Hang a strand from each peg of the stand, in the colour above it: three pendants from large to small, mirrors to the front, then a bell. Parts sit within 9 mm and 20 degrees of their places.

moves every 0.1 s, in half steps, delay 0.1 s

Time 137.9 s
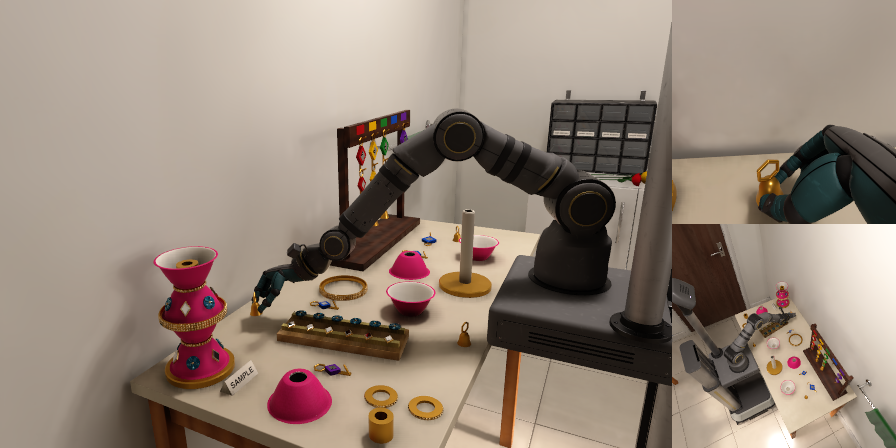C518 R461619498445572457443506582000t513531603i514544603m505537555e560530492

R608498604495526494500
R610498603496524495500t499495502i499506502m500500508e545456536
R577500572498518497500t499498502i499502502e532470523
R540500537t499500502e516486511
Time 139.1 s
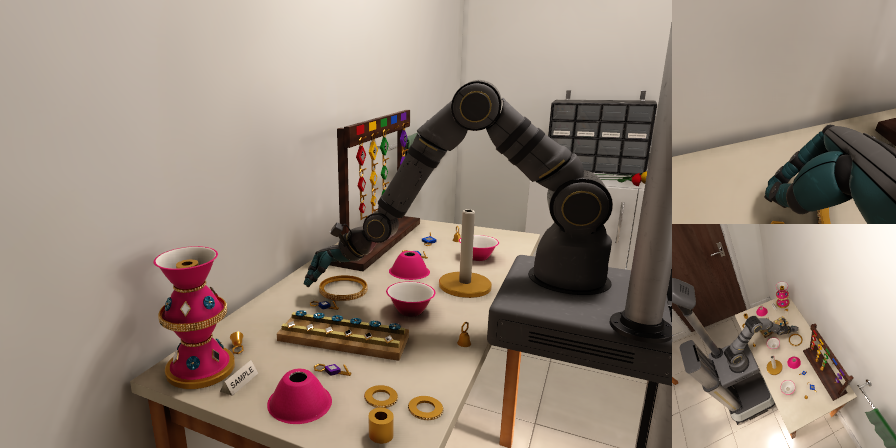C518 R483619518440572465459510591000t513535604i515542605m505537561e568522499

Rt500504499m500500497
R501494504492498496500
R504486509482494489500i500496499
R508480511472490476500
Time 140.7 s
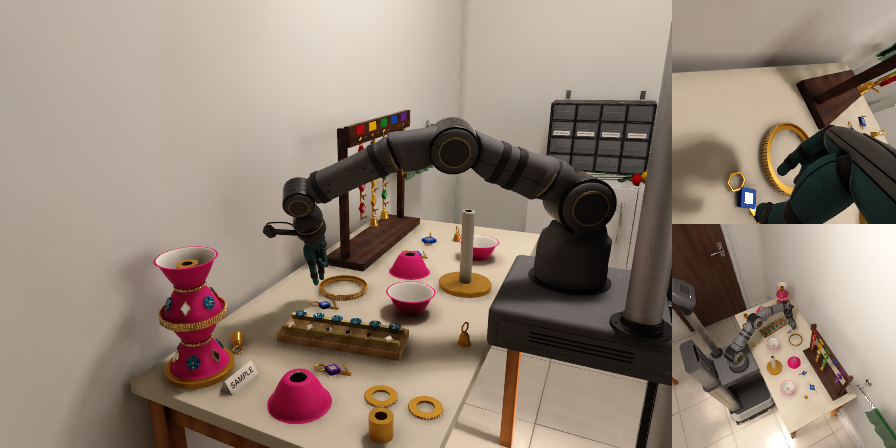C518 R489615514512598485529511595020t513516604i513562605m506537562e552546484

R502504496516512491500
hold
hold
hold
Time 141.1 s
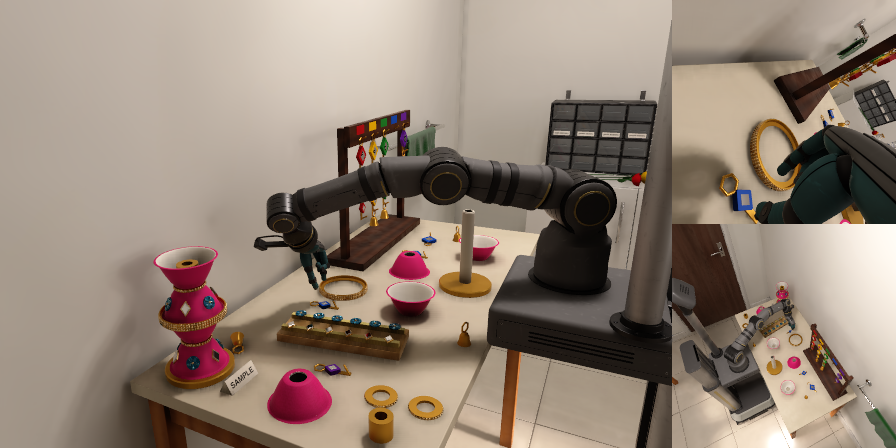C518 R489616513517598494537499593020t513517604i513562605m506537562e550552483

R506534501498500507500
R512564499498502514500
R512574496498502514500
R510558497t500502500i500497500
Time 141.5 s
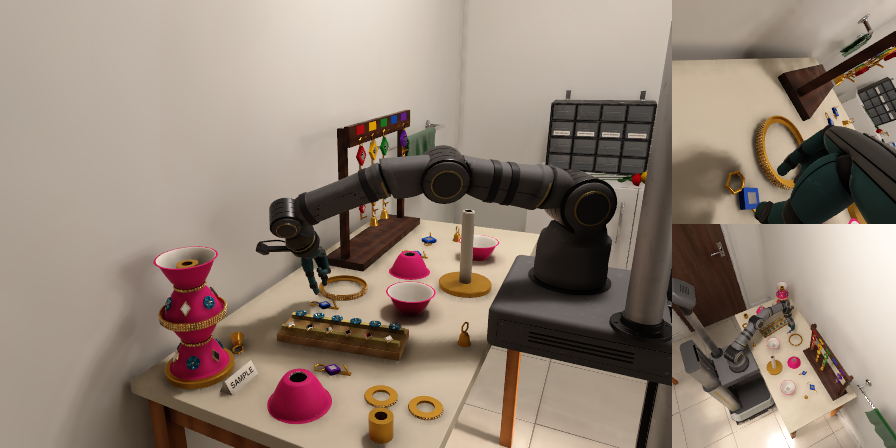C518 R490623513512599493537502593020t513517604i513562605m506537562e551550482

R504534499t500505500i500494500
R503516500500500503500
R501504502t500504500i500494500
Rt500504500i500494500
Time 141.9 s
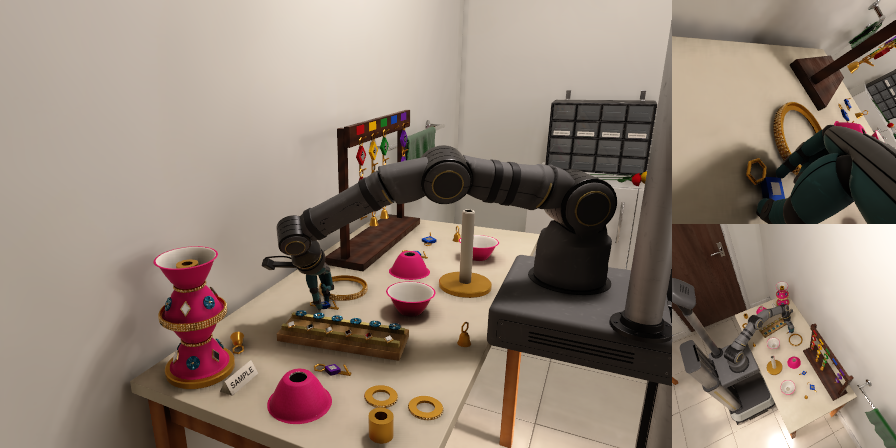C518 R491629512510599493538503593014t513521604i513558606m506537562e550551482

Ri500494500
Rt500504500i501493500
Rt500504500i501493500
Rt500504500i501493500
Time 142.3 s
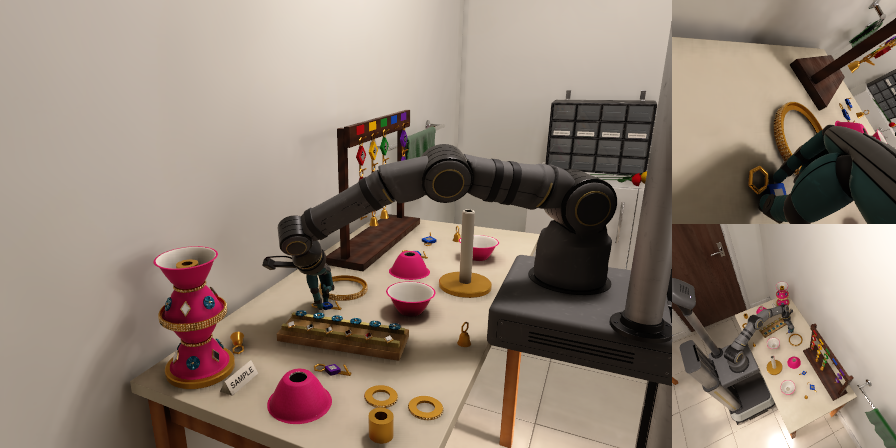C518 R491629512509599493538503593006t513525604i513551606m506537562e551550482

Rt500504500i501493499
Rt500504500i501494499
Rt500501500
Rt500506498i501493497m500500499
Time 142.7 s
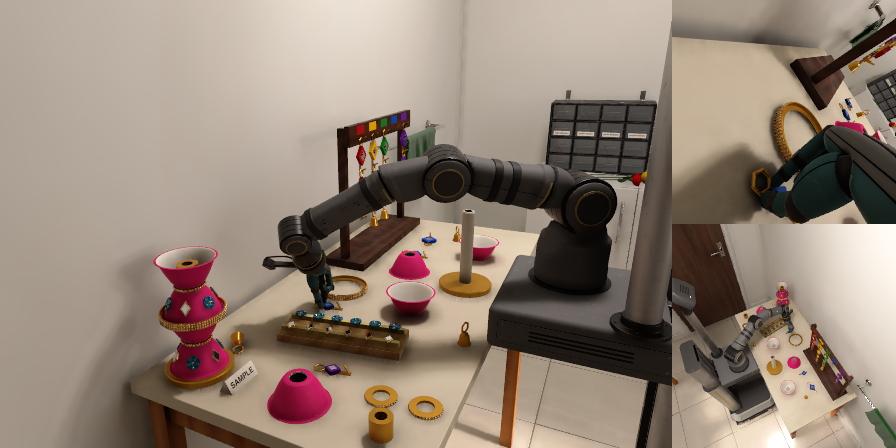C518 R491629512509599493537503593001t513527605i514546606m506537562e551550482

Rt501510497i502489496m500500497
Rt501512496i502489496
Rt501510497i501491497m500500497
Rt501506498i500494498m500500497
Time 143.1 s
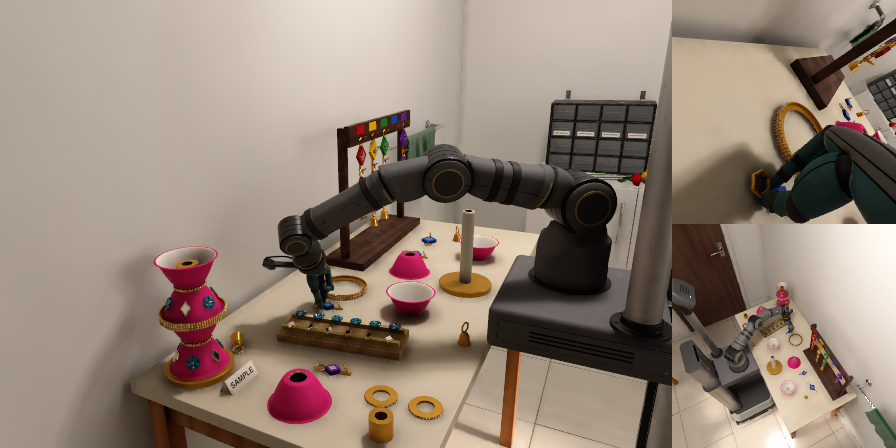C518 R491629512509599493537503593000t513528604i514544606m506537559e551550482

Rt501505499i500495499
Rm500500498
hold
Rt501505499i501496499
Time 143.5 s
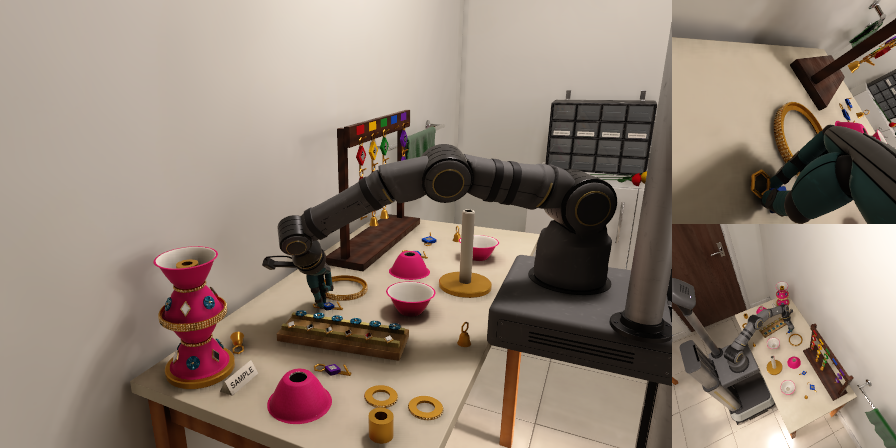C518 R491629512509599493537503593000t512528604i514544606m506537557e551550482

Rt500502500i500499500
R500498500t500500499i500502501m500500501
Rt500499500
Rt500498499i499503500
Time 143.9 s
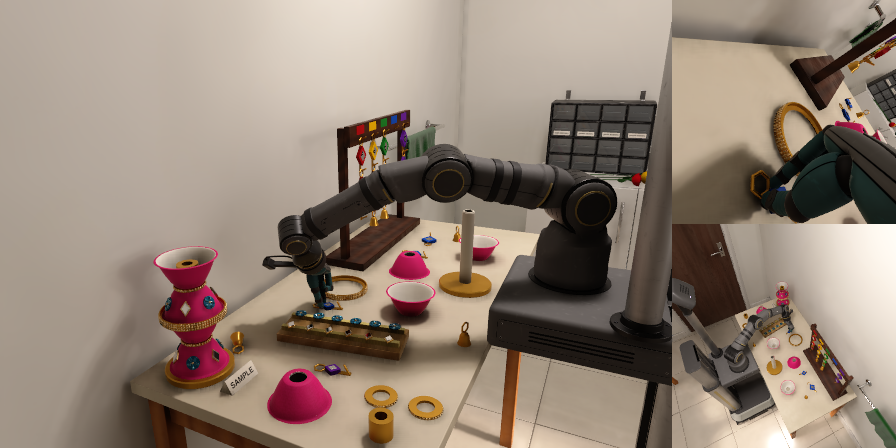C518 R491629512509599493538503593001t512527605i514544606m506537556e551550482

Rt500498500i499503500
Rt500494500i498511501m500500501
Rt500488500i498520499m500500503
R501496502t501486500i499522498m500500504
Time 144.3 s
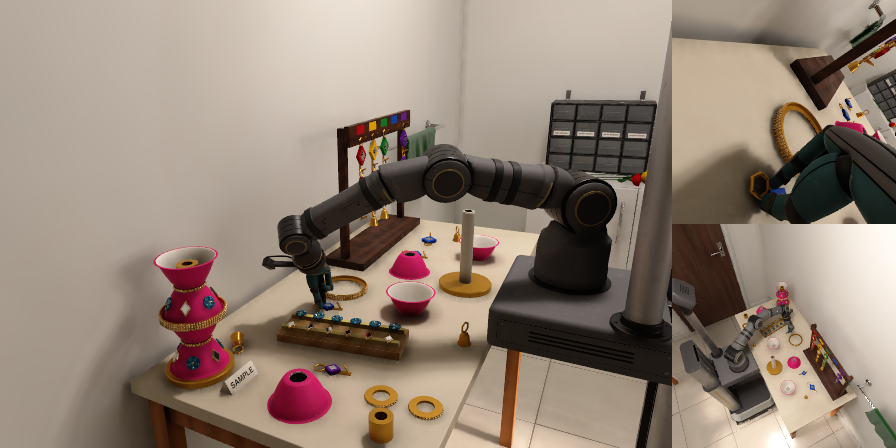C518 R490629512509599493537503593004t512524604i514545606m506537557e551550482

R500476503t501492500i500513498
R498456504t500499500i500505499
R496438505t500503500i500499500m500500501
R496438505m500500501
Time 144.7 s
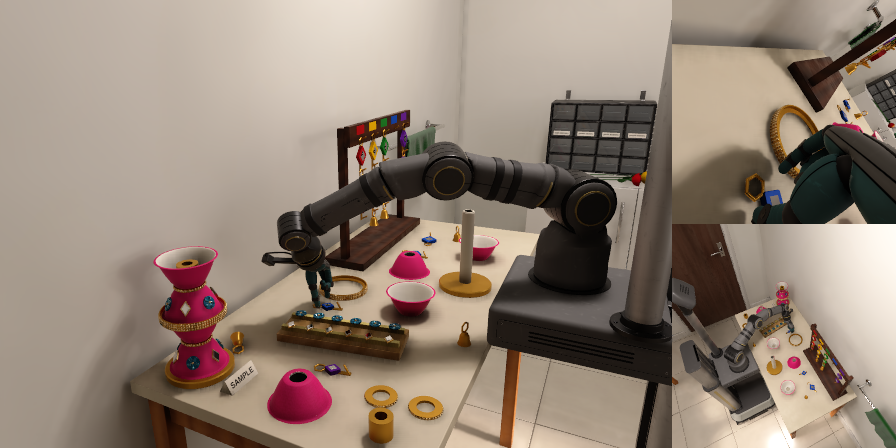C518 R490626512509599493537503593025t513513604i512565605m506537561e551549482

R498454504t500502500i500498500
hold
hold
hold
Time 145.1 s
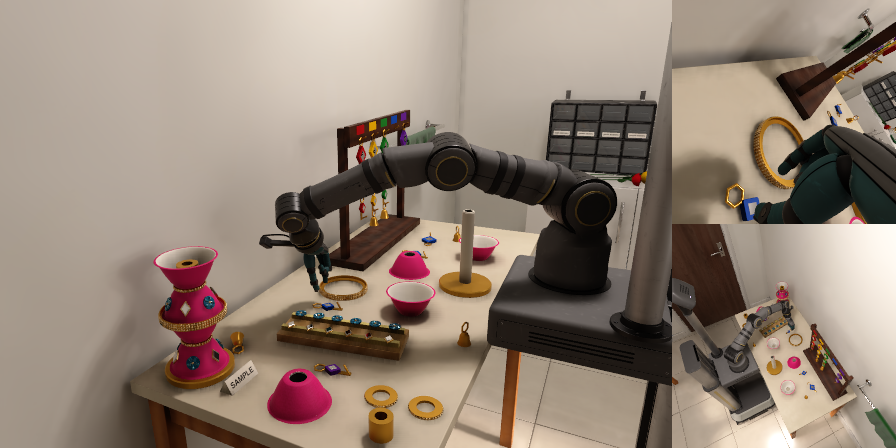C518 R490617513509599493537503593021t513516604i512562605m506537562e552545482

R506520495500494500500
R513540490501486502500
R516552488501482502500
R514550489500484503500
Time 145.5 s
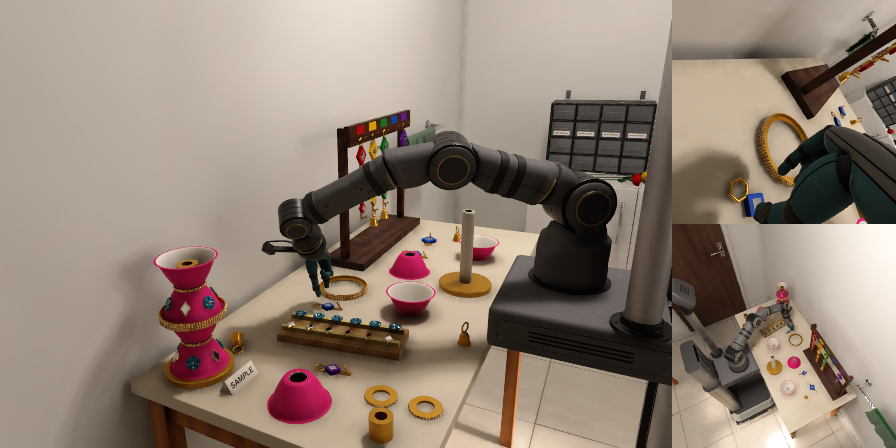C518 R491623511509599494532503595021t513516604i512562605m506537562e553544480

R508538494500490503500
R505528496t500502500i500498500
R503516500t500505500i500496500
R501508502i500495500
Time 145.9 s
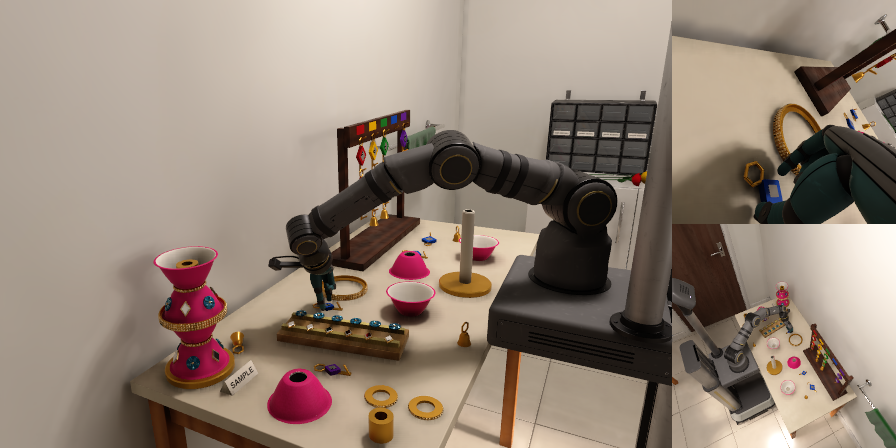C518 R492628510509599494527503596019t513517604i512561605m506537562e553544479

R501502502500500500500t500505500i500496500
Rt500504500i500495500
Rt500504500i500495500
Rt499504500i500495500
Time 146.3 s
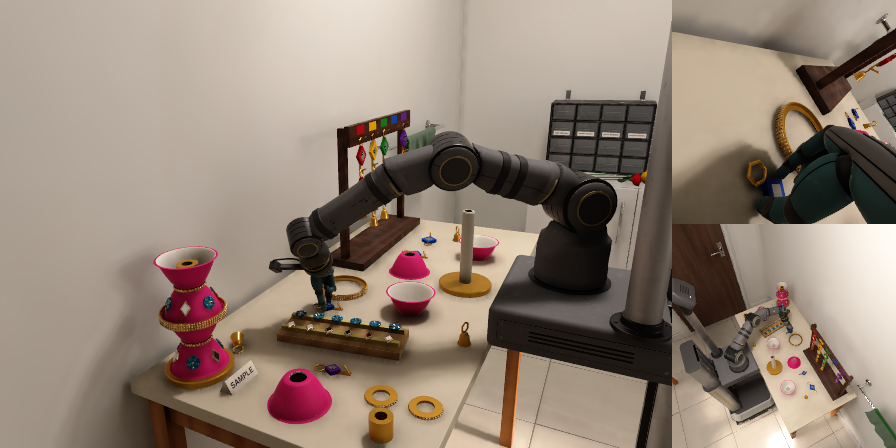C518 R492629510509599495527503596010t513523605i513555605m506537562e553544479

Rt500504500i501495500
Rt500505500i501495500
Rt500505500i500495500
Rt500505500i500495500
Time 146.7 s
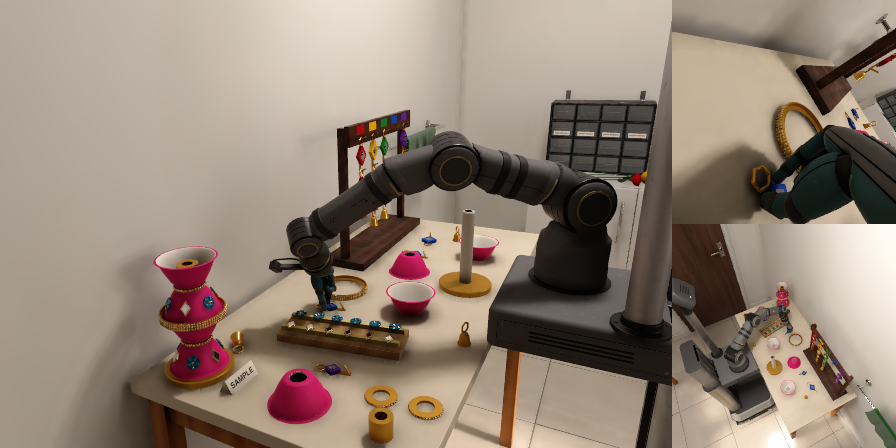C518 R492629510509599495527503596004t513527605i513550605m506537562e553544479

Rt500505500i501495500
Rt500501499i500498499
Rt500505498i501495498
Rt501509496i502491496m500500497
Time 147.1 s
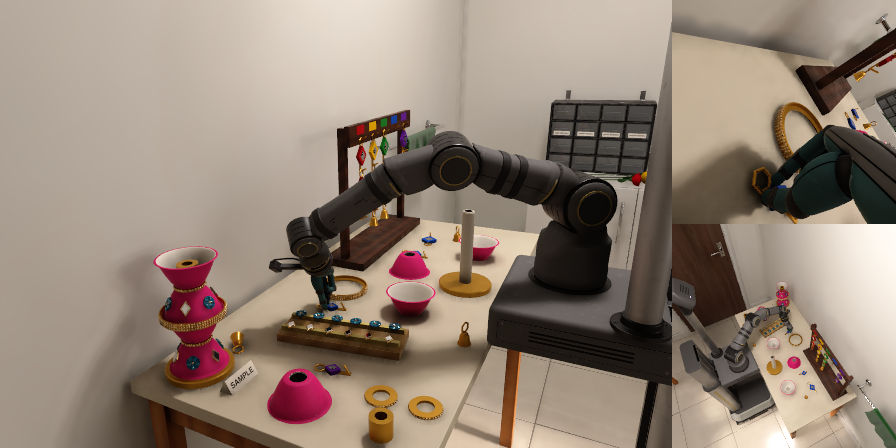C518 R492629510509599495527503596000t513529605i513547605m506537562e553544479

Rt501511496i502490496
hold
Ri501493498m500500497
Rt500504499i500497499
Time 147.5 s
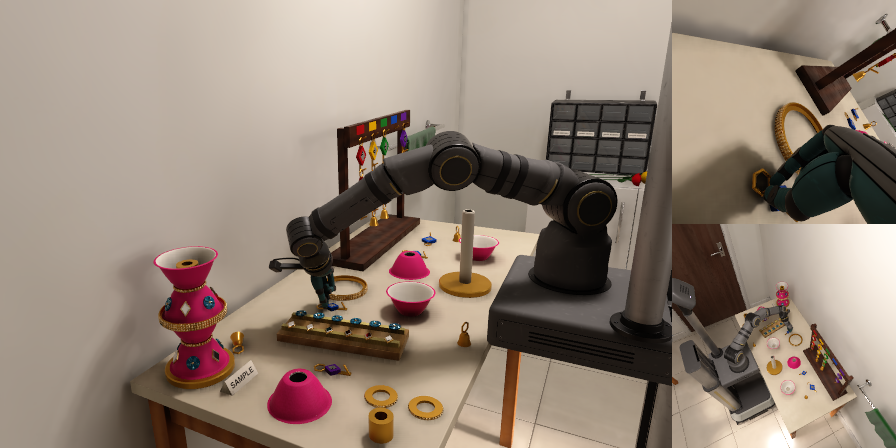C518 R492629510509599495527503596000t513532603i514544604m506537559e553544479

Rm500500497
Rt501503499i500498499
Rt500501500i500499500m500500501
R501500502t500499500i501500500
Ri500501500
Rt500498500i500502500
Rt500497500i500503500
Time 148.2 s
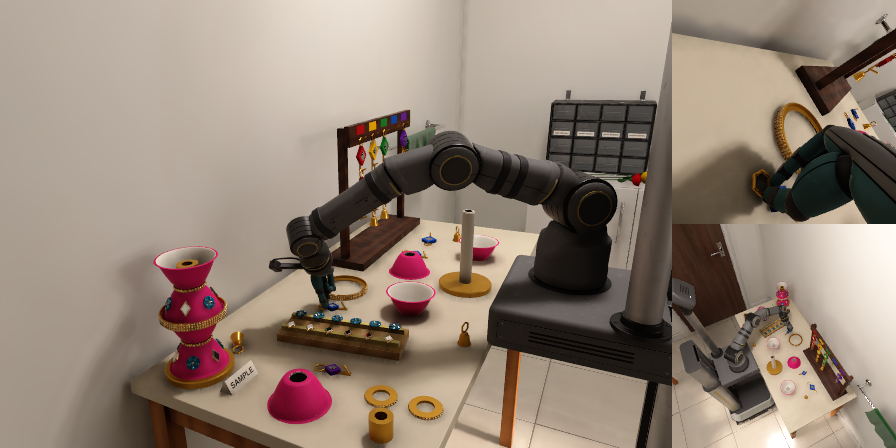C518 R492629510509599495527503596000t513531604i514546604m506537558e553544479

Rt500493500i499508500m500500501
Rt500485500i499517500m500500503
R501494502i499516501m500499503
R500476503t500492501i499509501
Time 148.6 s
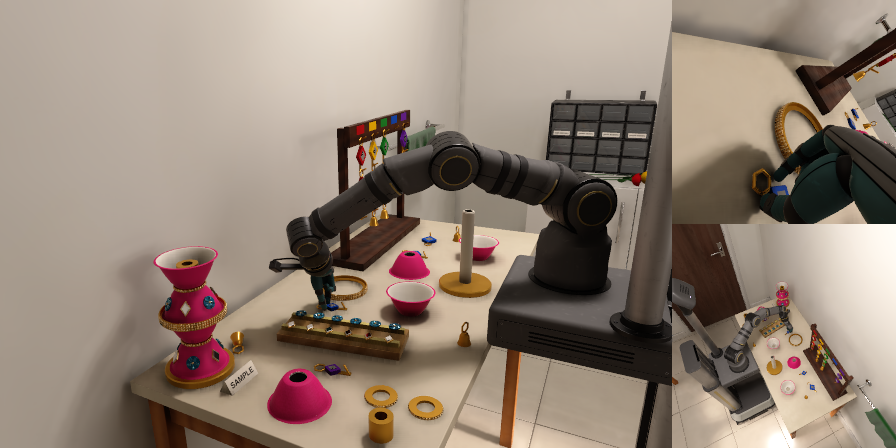C518 R492629510509599495527503596013t513521604i514557605m506537560e553544479

R497456502m500500502
R495440504
R497438502500498500500
R498454504
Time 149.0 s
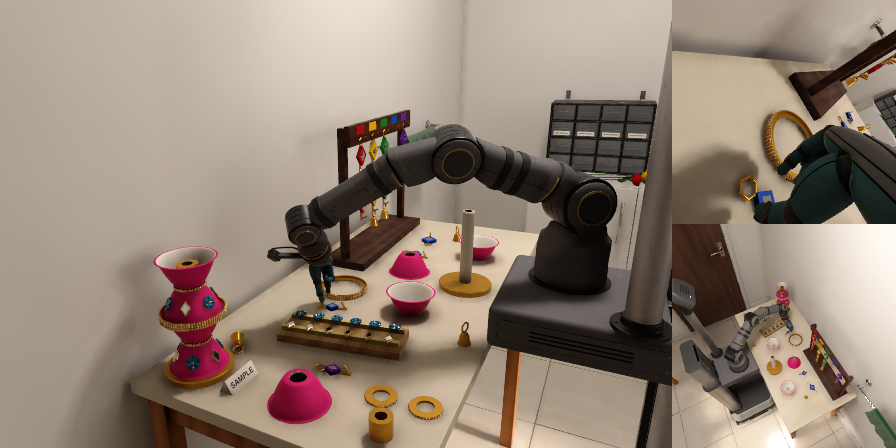C518 R492620511508599495527503596020t513516605i513562605m506536562e554540479

hold
hold
hold
hold
R499494496501490492500
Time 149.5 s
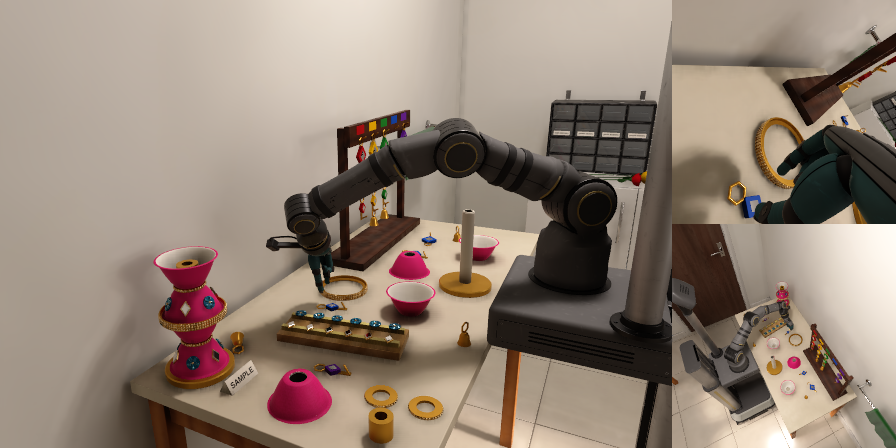C518 R492617511509599495526503596020t513516605i513562605m506537562e555538479

R497488492501482482500t500501500
R497490490502476479500
R500498493501476482500
R501502494
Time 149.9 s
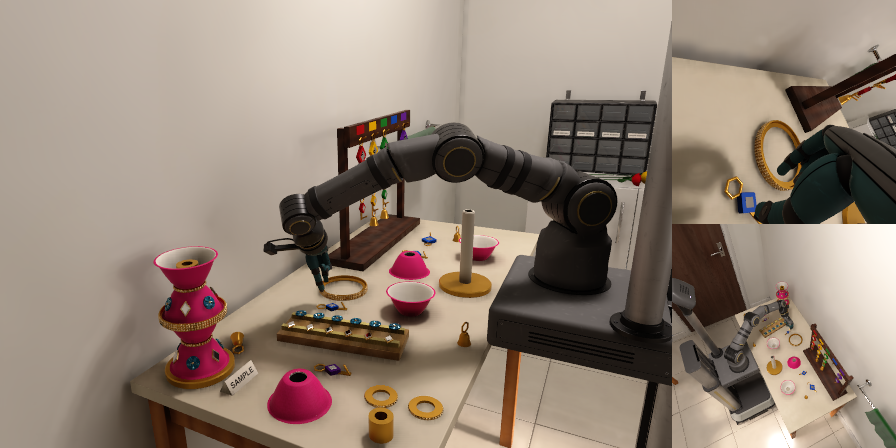C518 R492616509520598497515500599020t513517605i513562605m506537562e554541478

hold
hold
hold
R504528499497502492500
R507554500493504488500
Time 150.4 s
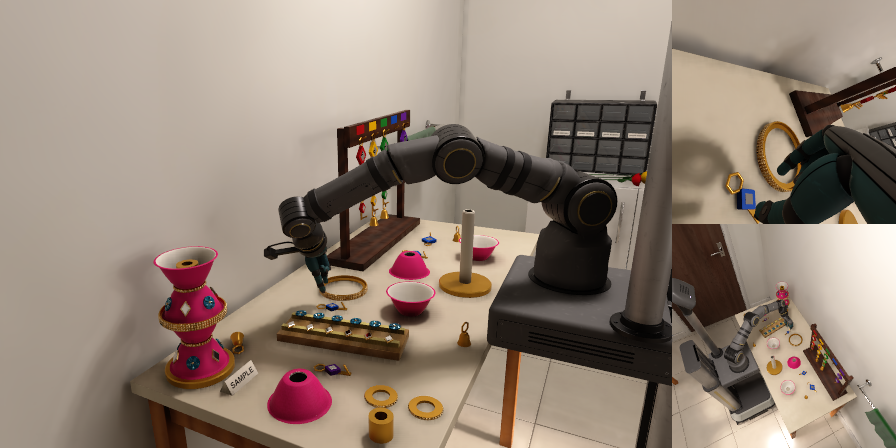C518 R492616509521598498512499599019t513517605i513562605m506537562e554541478

R509566498493504488500
R507550500495502494500t500504500i500497500
R506530501t500506500i500495500
Ri500495500
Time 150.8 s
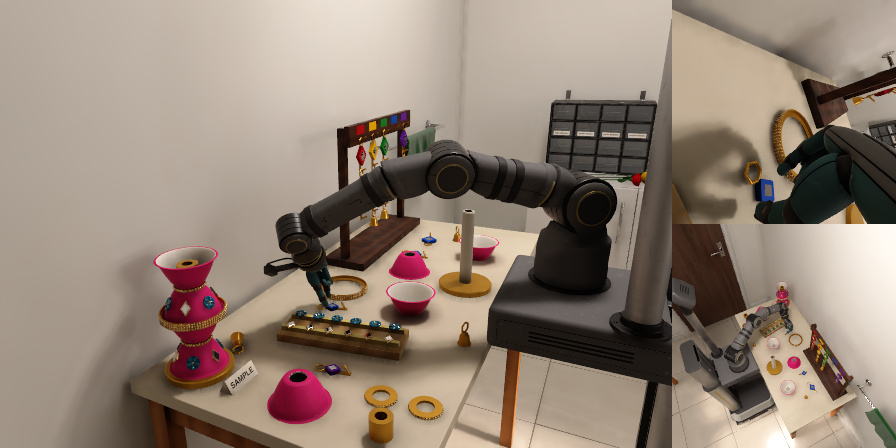C518 R493626508528596495513502599017t513519605i513561605m506537562e551549479

R501504502t500505500i500494500
Rt500505500i500494500
Ri500494500
Rt500505500i501494500
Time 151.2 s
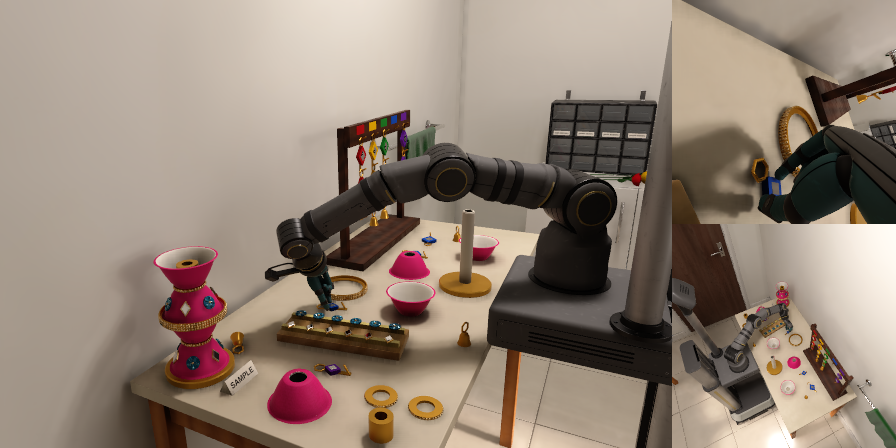C518 R493627508528596494513502599008t513525605i513554606m506537562e551549479

Rt500505500i501494500
Rt500505500i501494500
Rt499505500i500494500
Rt499506499i500494499
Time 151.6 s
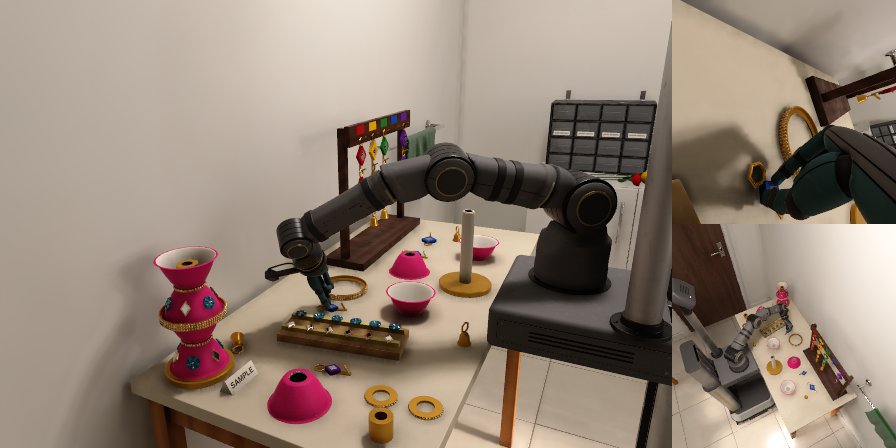C518 R493627508528596494513502599000t513530605i514547606m506537562e551549479

Rt500506500
Rt501504499i501495499
Rt501507497i501492497m500500498
Rt501512495i502487495m500500497
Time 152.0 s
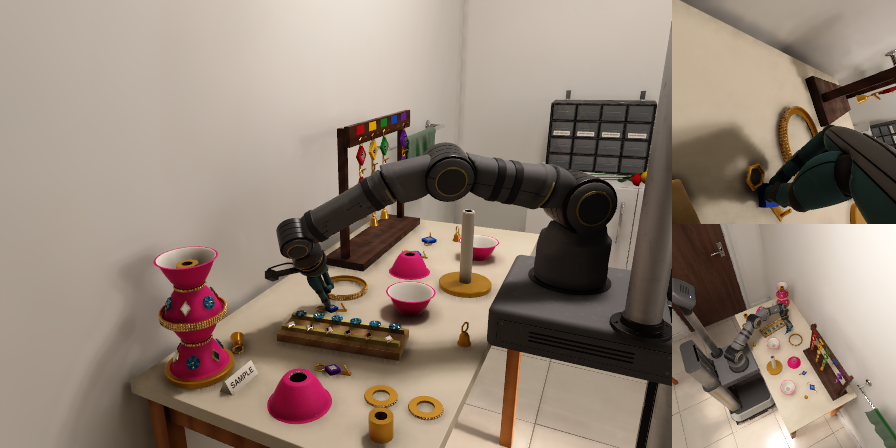C518 R493627508528596494513502599000t513534605i514544606m506537562e551549479

hold
Rm500500497
Rm500500497
hold
Rm500500497
hold
Rt502508497i502491497
R501498502t501498500i500503500m500500502
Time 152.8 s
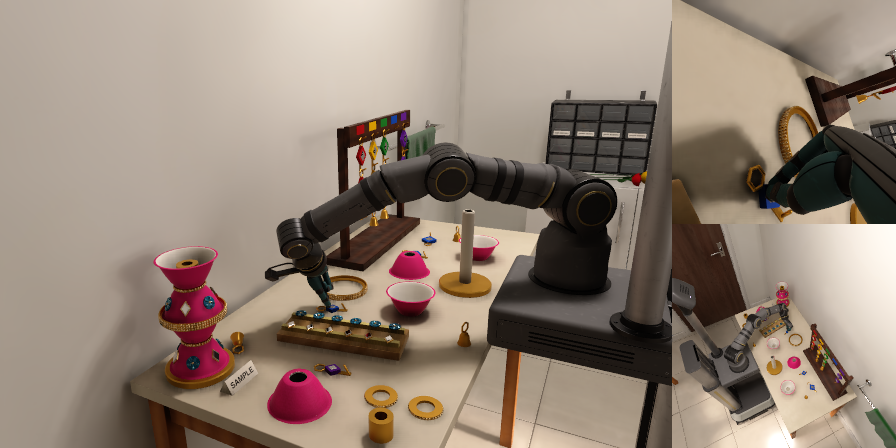C518 R493627508528596494513502599000t512535604i514542605m506537555e551549479

Rt501486501i499515501m500500505
Rt501482500i498520500m500499506
R501498502t500485500m500500505
Ri499510499m500500502
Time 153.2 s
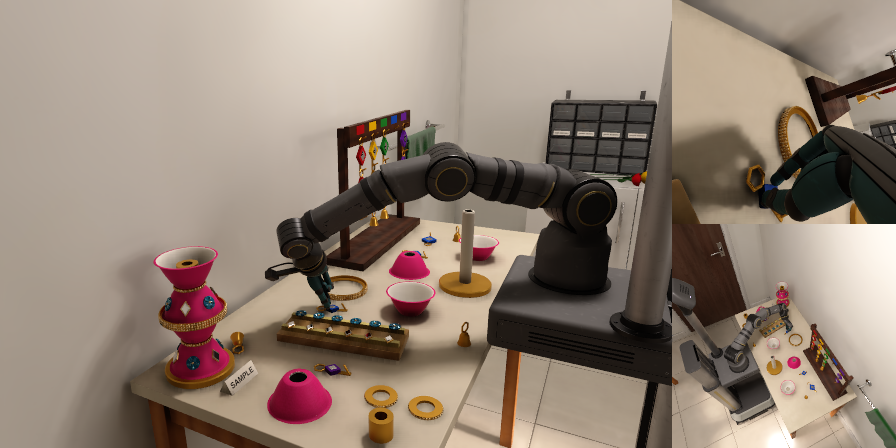C518 R493627508528596494513502599011t513522605i513556606m506536560e551549479

Rm499501501
hold
R498488501m500500501
R494466502
